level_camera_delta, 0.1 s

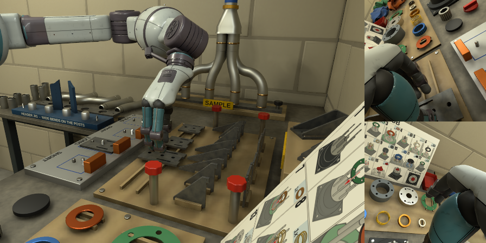R -342 -27 210, 0 100 0, 71 0 -71, 119, tips 21 -14 152, 30 130 154, 6 130 155. L -46 241 559, 0 100 -1, 30 1 95, 31, tips 21 -32 153, 30 -83 154, 6 -84 155. Base. Camera 295, 1 33 94, 100 -2 0

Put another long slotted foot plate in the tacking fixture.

L500500500500500500518t500509500i500490500m500491500 B500500500
